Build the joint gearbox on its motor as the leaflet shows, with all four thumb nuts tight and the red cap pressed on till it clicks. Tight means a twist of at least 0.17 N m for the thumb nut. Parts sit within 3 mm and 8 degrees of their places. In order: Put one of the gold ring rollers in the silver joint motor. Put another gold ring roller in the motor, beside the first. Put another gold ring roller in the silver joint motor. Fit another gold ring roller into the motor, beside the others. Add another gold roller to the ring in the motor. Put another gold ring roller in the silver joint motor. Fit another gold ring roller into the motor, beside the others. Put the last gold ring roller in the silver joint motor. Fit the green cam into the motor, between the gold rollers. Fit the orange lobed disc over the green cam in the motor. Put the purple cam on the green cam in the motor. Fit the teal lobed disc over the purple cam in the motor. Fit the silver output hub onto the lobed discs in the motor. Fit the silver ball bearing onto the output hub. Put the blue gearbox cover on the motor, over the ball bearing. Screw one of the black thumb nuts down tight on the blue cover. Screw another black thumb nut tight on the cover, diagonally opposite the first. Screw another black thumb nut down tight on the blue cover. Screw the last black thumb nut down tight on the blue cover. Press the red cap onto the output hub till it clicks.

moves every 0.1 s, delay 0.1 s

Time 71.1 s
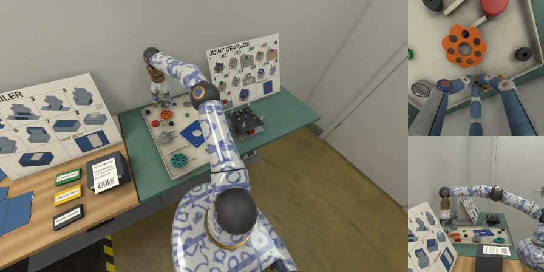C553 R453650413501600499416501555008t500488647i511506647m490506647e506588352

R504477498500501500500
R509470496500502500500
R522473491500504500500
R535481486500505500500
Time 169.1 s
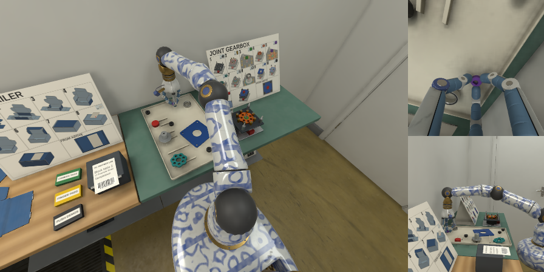C553 R464652419501600499463501593018t500483647i515509646m485509646e512587353

R503483499500499500500
R508477497500498500500i497499499
R521477491500497500500
R534479485500496500500
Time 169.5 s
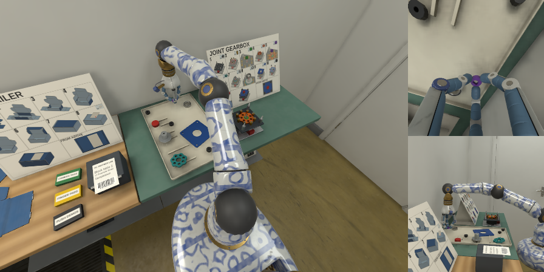C553 R467644418501600499461501592019t500483647i515509646m485509646e517581351

R542482482500496500500
R544484481499496500500
R547485480499495500500
R548486479499494500500
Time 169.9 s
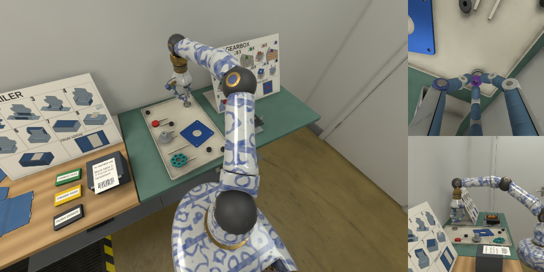C553 R483637411501600500457500590019t500483647i515509646m485508646e532572346

R546486480499494500500
R546486480499494500500
R547486480499494500500
R547485480499494500500
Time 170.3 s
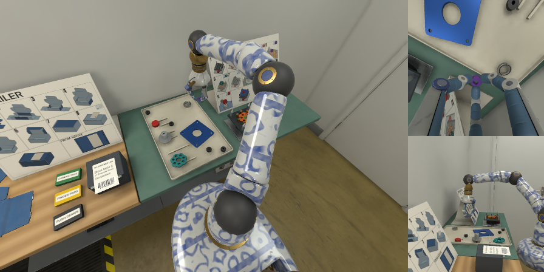C553 R506630401500600501448500585019t500483647i515509646m485508646e553560332

R546486480499494500500i498498499m503500499
R547487480499494499500
R547490480499494499500
R548494479498494500500
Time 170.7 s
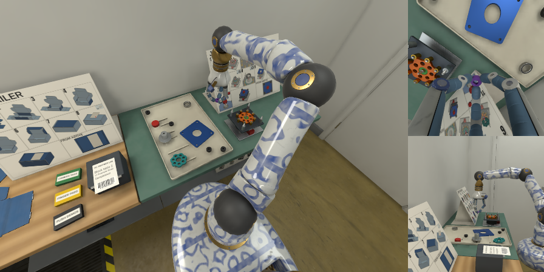C553 R526624393500600501440500580019t500483647i516508646m485509646e564555318

R548498479499495500500
R546501481499496500500
R538507484499497500500t500502499i497499499m502498499
R529512488499497500500
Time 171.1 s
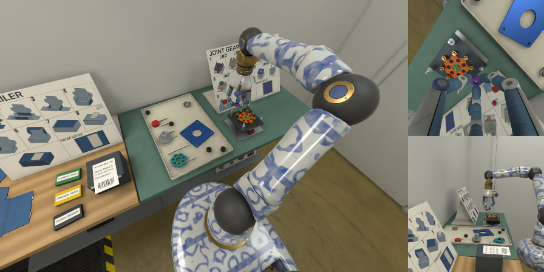C553 R544623385500600500435500576019t500483647i516508646m485509646e571554308

R518512492
R509510496
R503506498500500499500
hold
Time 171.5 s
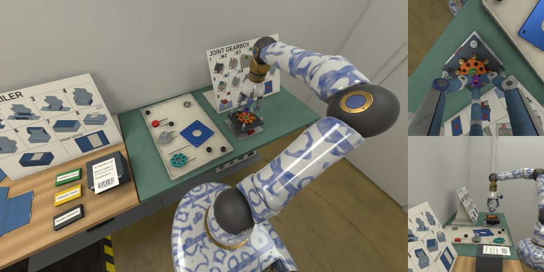C553 R553628381499600500433500574019t500483646i515509646m485509646e576556304

hold
hold
hold
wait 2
R501501500500503500500
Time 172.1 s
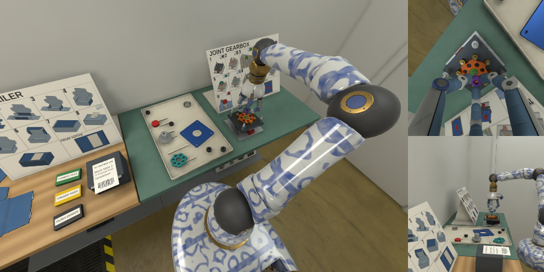C553 R553629381500600500433500574019t500483646i515509646m485509646e576556303

R502503500500506500500
R501508500
R500512500
R500513500500501500500
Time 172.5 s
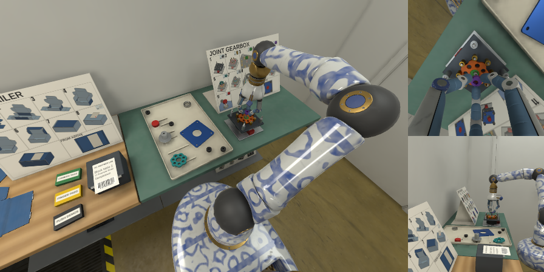C553 R553631381500600500437500578019t500483646i515509646m485509646e576556303

R500512500
R500507499
hold
R500500500
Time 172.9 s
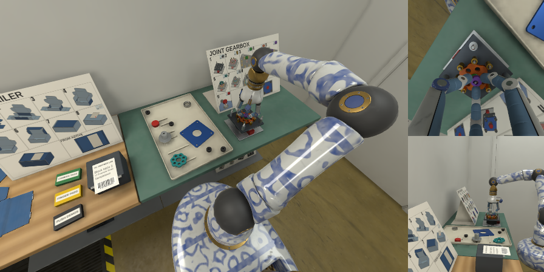C553 R553635380500600500438500578019t500483646i515509646m485509646e577557304

hold
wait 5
R500501500500499500500
hold
R500502500500499500500
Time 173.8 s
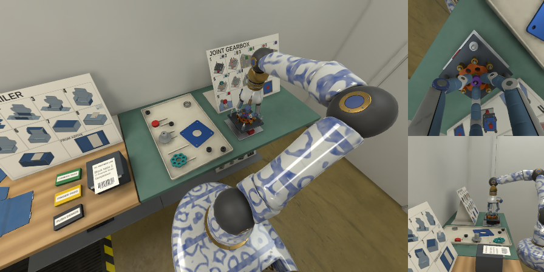C553 R553636381500600500437500578019t500483646i515509646m485509646e577557304

R500504500
R500505500
R500505500
R500503500
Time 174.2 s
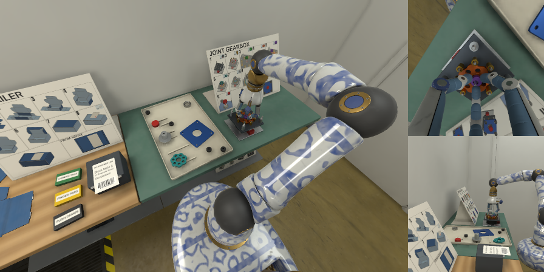C553 R553638381500600500436500577019t500483646i515509646m485509646e578558305

hold
Ri496499498m502499499
hold
Ri497499499m501499500
